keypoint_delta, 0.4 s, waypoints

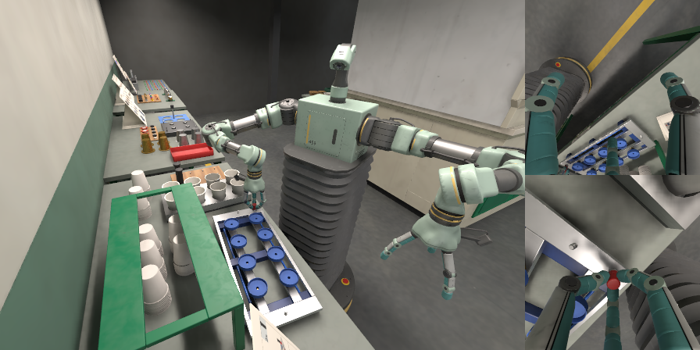R -22 644 864, 0 100 1, 86 0 52, 13, tips 0 -13 146, 13 8 146, -13 8 146. L 411 489 420, 0 100 0, 18 0 -98, 142, tips 0 82 147, 71 -41 147, -71 -41 147. Base. Camera 708, 1 49 87, 100 -2 0

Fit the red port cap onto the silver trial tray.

R500510500488500493512500507t500527482i464480467m534480470 L499500499501501502501499502m500500500 B500500500
